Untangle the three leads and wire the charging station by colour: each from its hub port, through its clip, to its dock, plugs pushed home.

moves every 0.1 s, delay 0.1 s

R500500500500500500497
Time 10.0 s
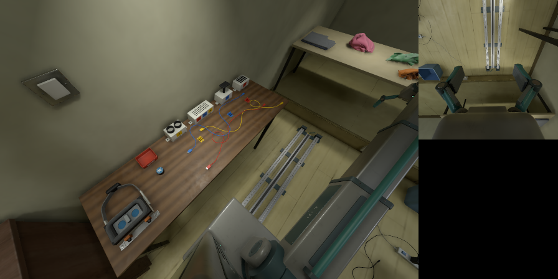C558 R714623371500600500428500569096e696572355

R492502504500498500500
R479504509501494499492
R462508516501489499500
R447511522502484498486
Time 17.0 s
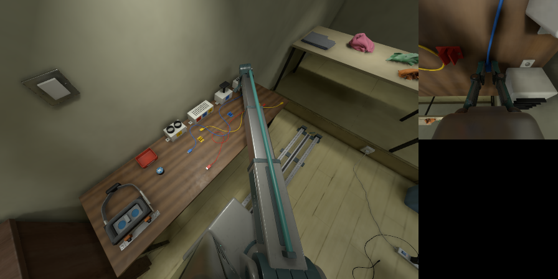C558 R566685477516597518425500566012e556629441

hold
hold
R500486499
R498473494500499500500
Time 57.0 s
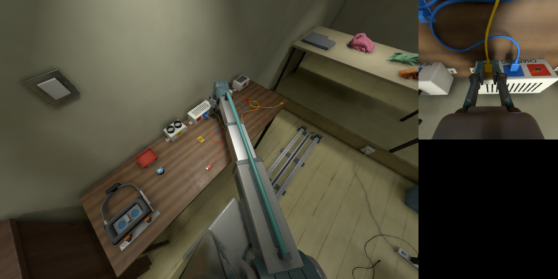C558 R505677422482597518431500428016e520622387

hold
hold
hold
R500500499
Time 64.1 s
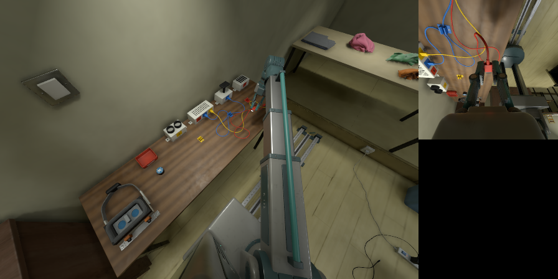C558 R569644403486597479583500445016e573593390

R490504524500524499500
R461517503500536499500
R443524491500540500500
R434529484501541500500
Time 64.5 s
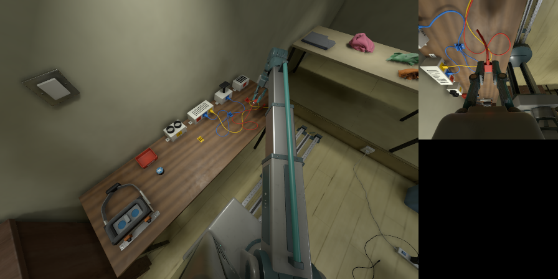C558 R569644414483597482570499428016e575592399

R431530481501541500500
R430531481500541500500
R430531481500541501500
R431530482500541501500
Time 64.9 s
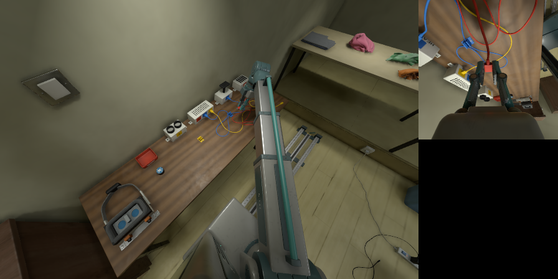C558 R546654407477597493528500404016e558601387

R431531481500541501500
R431530481500541500500
R432530481500541500500
R434530481500540500500
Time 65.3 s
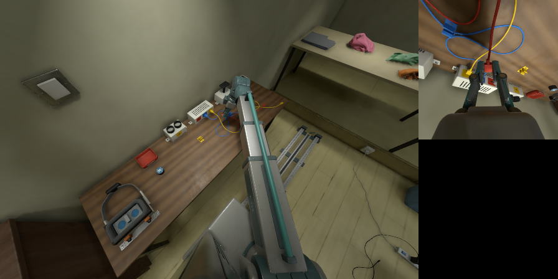C558 R522665401476597505480500402016e538611373

R436528483501538501500
R445524489500531501500
R455517497500523501500
R467511507500513500500
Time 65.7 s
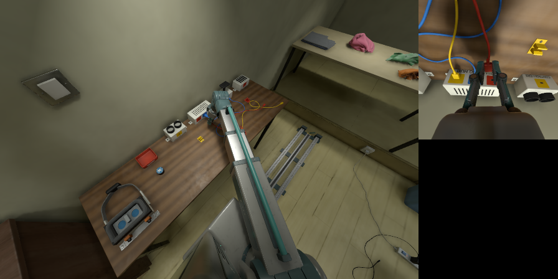C558 R500674395481597515440500420016e517619362

R476506513500506500500
R485503511
R493501506
hold
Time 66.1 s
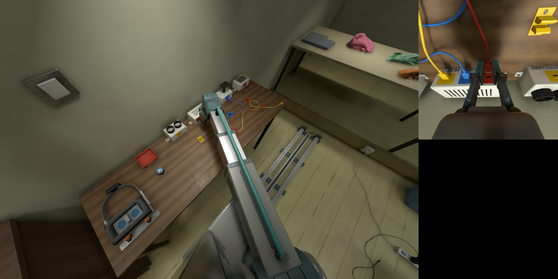C558 R490677397482597517431500428016e508622364

hold
hold
R497499503
R495499506
R492499508
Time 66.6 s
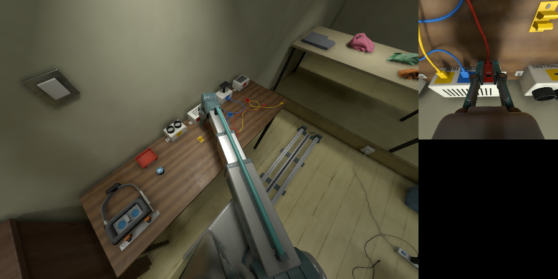C558 R489677398482597517431500428016e507622364

R492500508
R492500507
R492501507
R492500508
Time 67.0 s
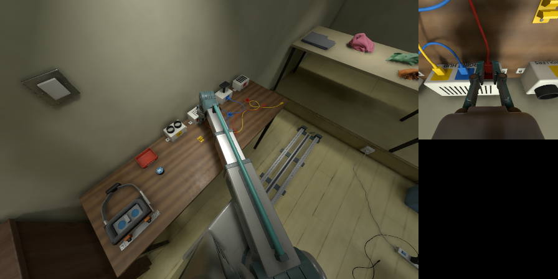C558 R487677400483597517431500428016e504622367

R491501510
R491501509
hold
hold
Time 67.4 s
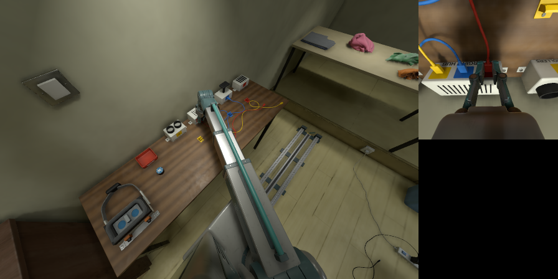C558 R485677402484597516431500428016e502622369

hold
R498501502
R501501499
R502501498
hold
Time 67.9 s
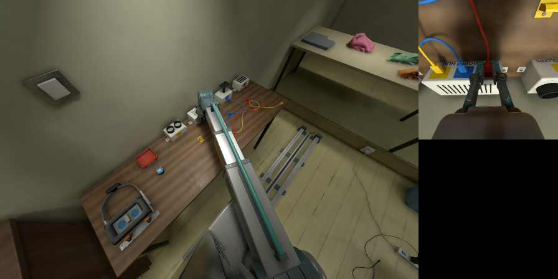C558 R486677402483597517431500428016e503622368

hold
R501501498500500500510
hold
hold
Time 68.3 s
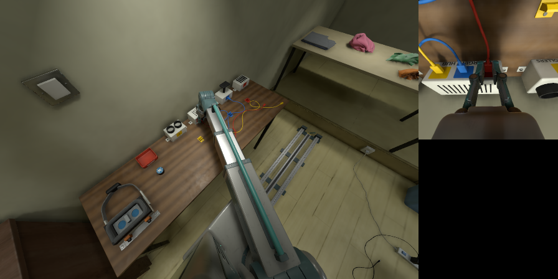C558 R486677402482597518431500428016e504622368

hold
hold
hold
R501492499
R503480498
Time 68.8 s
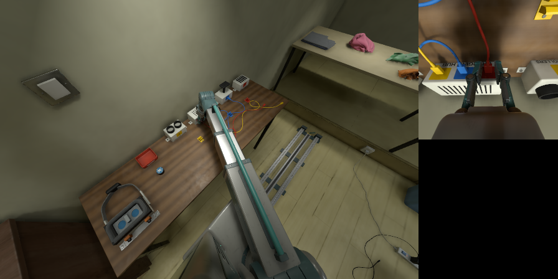C558 R486678401482597517431500428026e504622367

R512469503
R525466513
R538471526
R548480537
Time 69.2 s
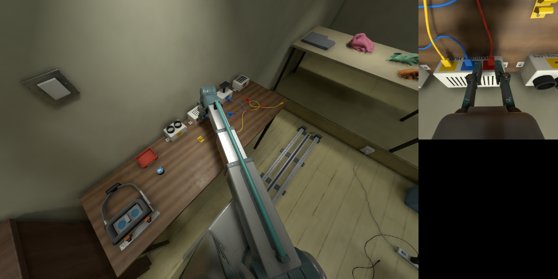C558 R490669402482597518431500428026e507615368

R554487544
R556490547
R557491547500500500497
R557492547
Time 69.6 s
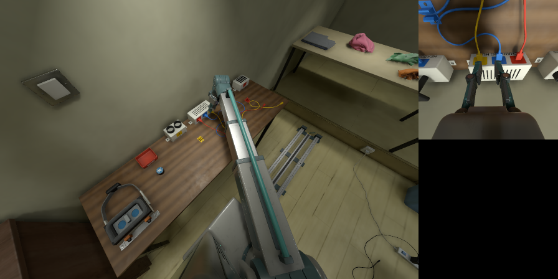C558 R507663416482597517431500428026e521610382

R555492545
R552492543
R545493537
R536495530
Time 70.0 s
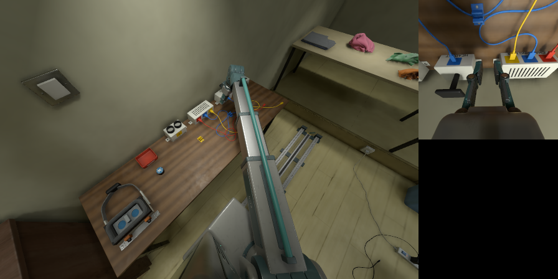C558 R525660432482597517431500428023e538607397

R524497520
R512498510
hold
hold
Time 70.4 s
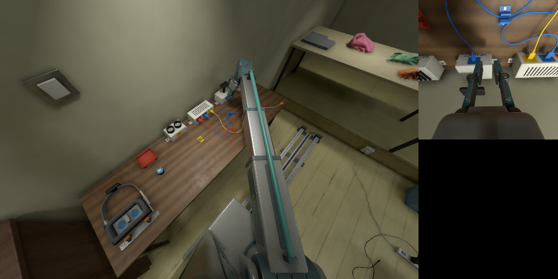C558 R535659440482597517431500428023e546606406

hold
R500500500
hold
B505500501
B517500500
B530500500
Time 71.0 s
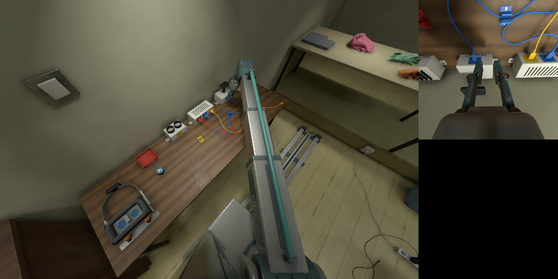C557 R536659441482597517431500428023e547605406

B537500499
B532500499
B517500499
hold
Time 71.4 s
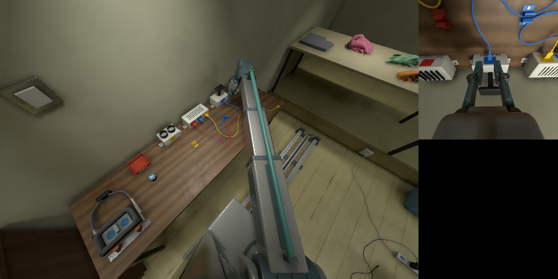C558 R535659440482597517431500428023e546605405

hold
hold
hold
hold
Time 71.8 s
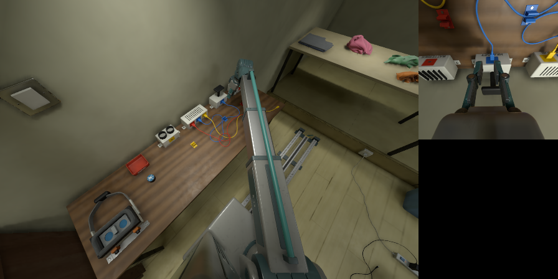C558 R535659441482597517431500428023e546605406

hold
R511502499500509500500
R524504498500518500500
R540506496500530500500
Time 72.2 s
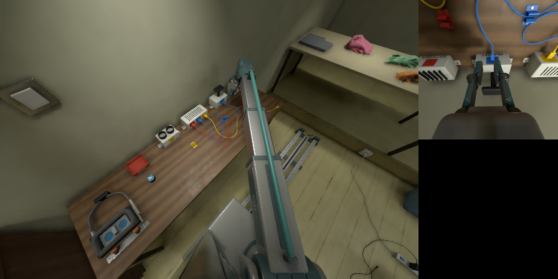C558 R536659441482597518430500429023e547606405

R550508496500538500500
R557509495500544500500
R560510494500546500500
R562510494500548500500
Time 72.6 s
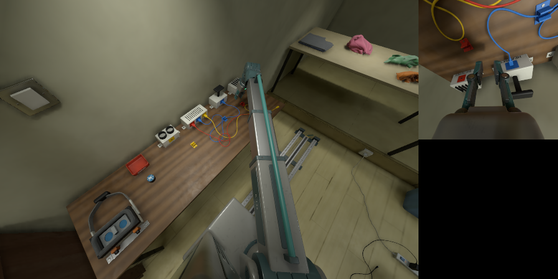C558 R551661439490597523407500463023e556608401

R562510494500548500500
R563509494500548499500
R561509493500547499500
R557511494500544499500
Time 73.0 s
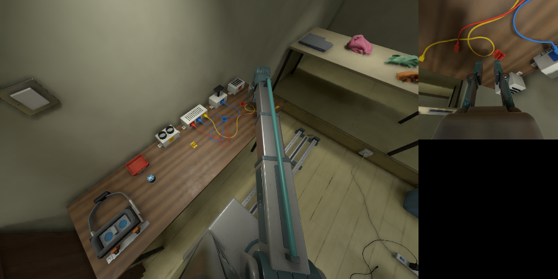C558 R573665438504597524402500518023e568611399

R549515495500539500500
R533520497500526500500
R516523498
R505518499
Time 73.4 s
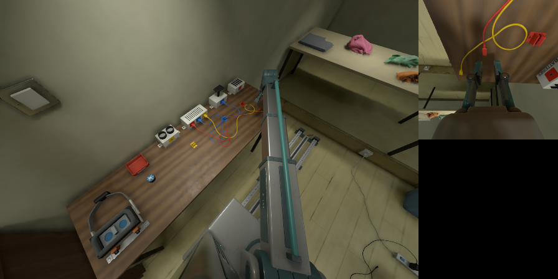C558 R590670436515597520420500561023e578615400

R501509499500501500500
R500503500
hold
hold
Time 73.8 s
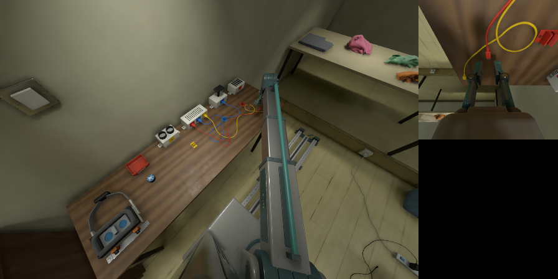C558 R592674436516597519423500564023e579619400

R502509504500497500500
R504518507500495500500
R505523507500495500500
R503522505
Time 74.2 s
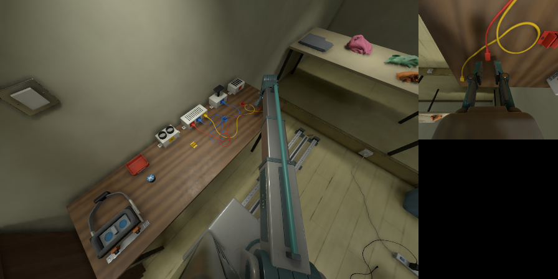C558 R592678437515597520421500561023e579621401

R501519502
R500517500
R500512500
R500506499
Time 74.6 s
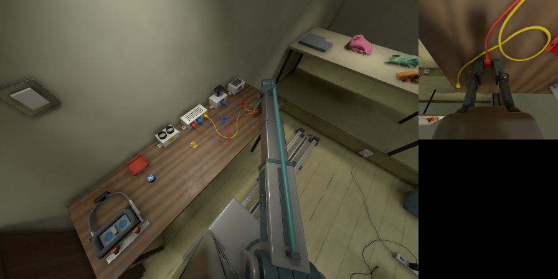C558 R593684438515597520420500560023e580627402

R498502497
R496501494
R495500495500499500477
hold
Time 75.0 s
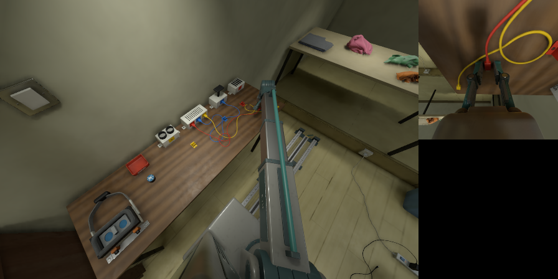C558 R592685437515597520420500560023e580629401

R499500499
hold
hold
hold
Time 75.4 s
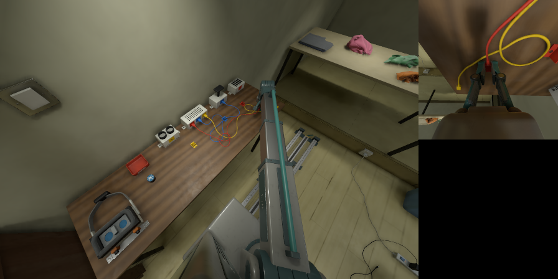C558 R592685436514597520419500559012e579629400

hold
hold
R499486500
R497470502500501500500
R488453508500502500500
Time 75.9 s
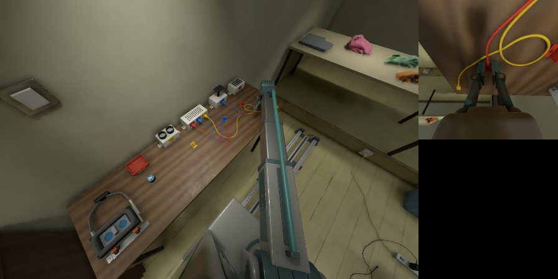C558 R592685436514597520419500559012e579628400

R479444514500503500500
R470439520500504500500
R464439523500505500500
R455448523500505500500
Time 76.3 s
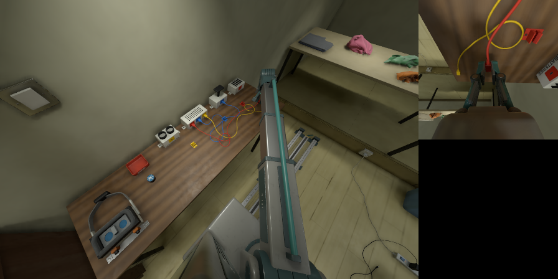C558 R586667440515597520421500561012e574613404

R449464521500506500500
R450499512500505500500
R455533503500504500500
R464558496500503500500
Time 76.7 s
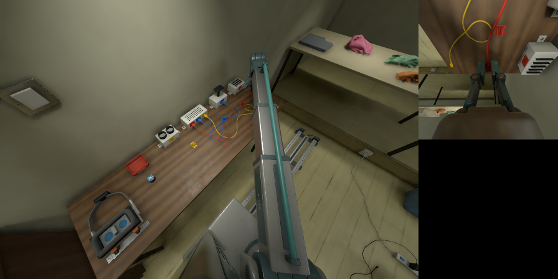C558 R570653447517597519425500566012e559601412

R474563497500502500500
R493552508
R512536521
R524520528
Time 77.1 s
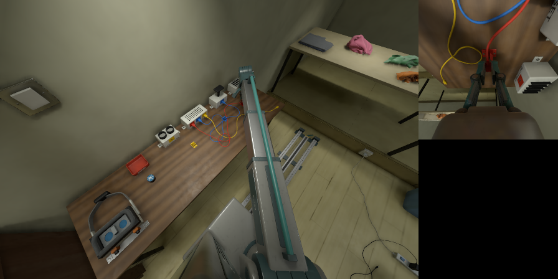C558 R560673447517597518427500569012e550618411

R524511526
R516504517
hold
hold
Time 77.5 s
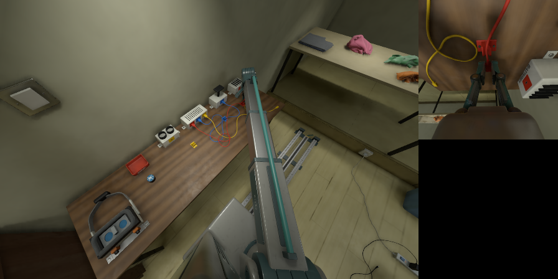C558 R567678455517597518427500569012e556623420

hold
hold
R500503500507498494500
R500506499513495488500
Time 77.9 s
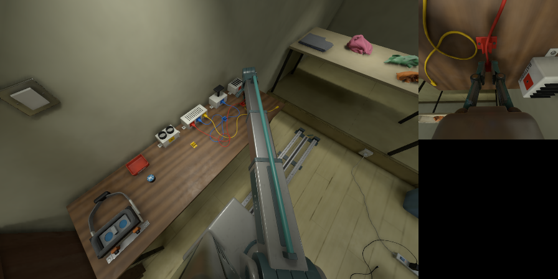C558 R568678456517597518427500569012e557623420

R499509498515495486500
R499511499512496489500
R500513500508498492500
R500512501506499495500
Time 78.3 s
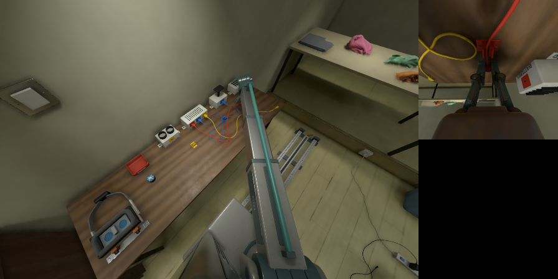C558 R567681456529589534424500565012e551628412

R500509500
R500505500502500499500
hold
hold
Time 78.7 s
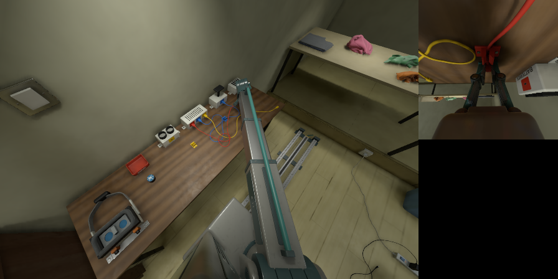C558 R567684456532587538423500564012e549633409

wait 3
R501500500
hold
hold
R511501510500502500500
R521501520499503500500
R530500529499504501500
R530500532499501501500
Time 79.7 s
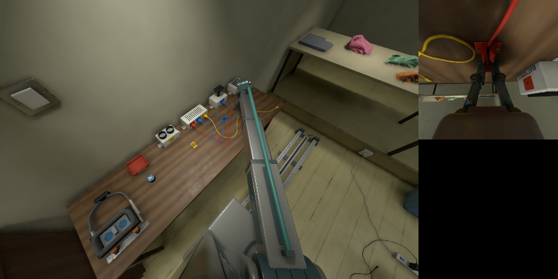C558 R571684458532587537425500566012e552633412

R524499528499489501500
R518500524498476501500
R513500520498465501500
R511499520498459501500
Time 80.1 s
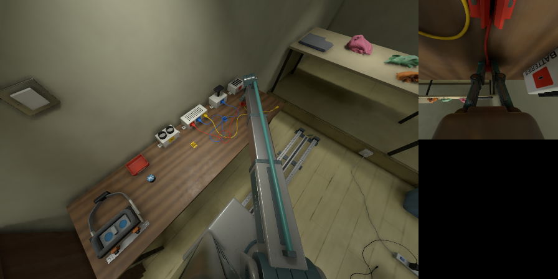C558 R579684468528588538419500558012e562632422

R510499521498457501500
R509499521498457501500
R507499520497457501500
R505499518496457500500
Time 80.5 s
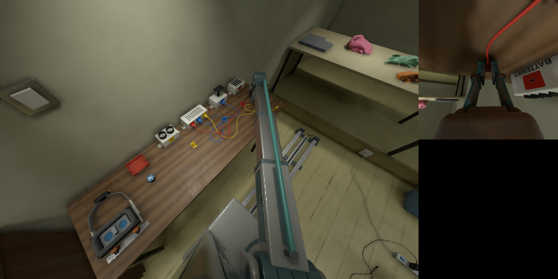C558 R582684475506590544401500513012e576632426

R503499517495456499500
R502499516495456498500
R500499515495456498500
R498498513496457497500
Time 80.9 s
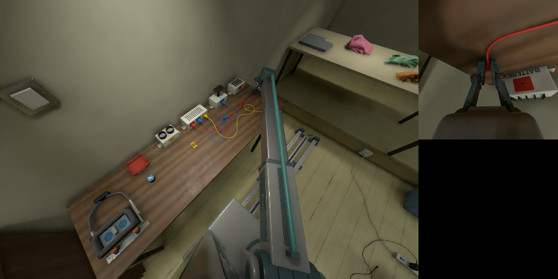C558 R584684481486592537407500463012e588630436

R497497510496457497500
R494496506496457496500
R487492497496457494500
R479488489496460493500
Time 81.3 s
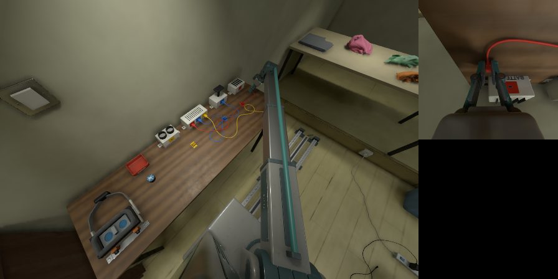C558 R583683485474594521437500422012e593628449

R475487485497472494500
R476489487498488495500
R477493492498510497500
R479495496499527499500
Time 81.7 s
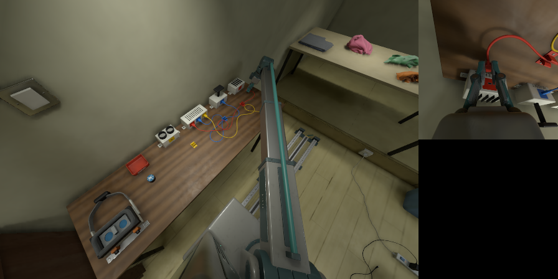C558 R575679481475597508469500405012e586624452

R480496499500535500500
R483497500500534500500
R489498500500524500500
hold
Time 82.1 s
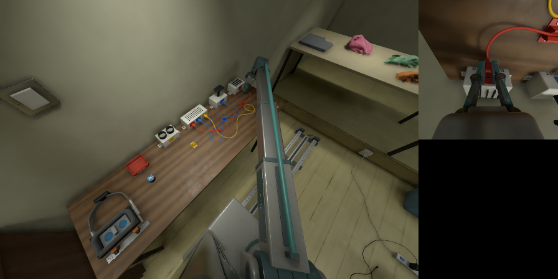C558 R569678480481597515439500421012e577622447

hold
hold
hold
R497499503
R494499505
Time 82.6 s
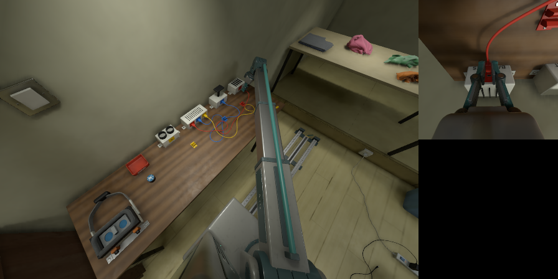C558 R567678480482597517431500428012e575622446

R492499507
R492500508
R492500508
R492501508
